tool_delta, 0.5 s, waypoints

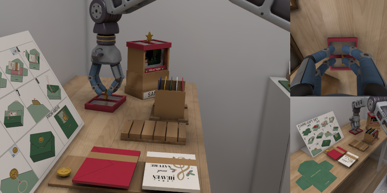R -116 319 1045, 0 100 0, -97 1 26, 16, tips 18 -16 146, 18 16 146, -18 16 146, -18 -16 146. Camera 383, 1 31 95, 100 -4 0

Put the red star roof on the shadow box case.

R499502523500500500499t500500500i500500500m500500500r500500500
